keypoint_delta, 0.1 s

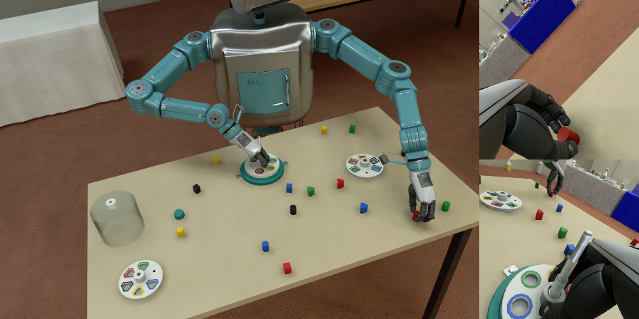R -18 890 1060, 29 93 22, 59 1 -81, 25, tips 16 26 124, 24 66 125, 7 67 125. L 429 914 788, 0 100 0, -22 0 98, 20, tips 15 -29 125, 24 -65 125, 7 -64 125. Base. Camera 941, -7 64 77, 99 10 0

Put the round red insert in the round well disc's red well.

R500500501497500503503500496t500499500i500502500m500502500 L500500500502500493498500507t500496500i500504500m500503500
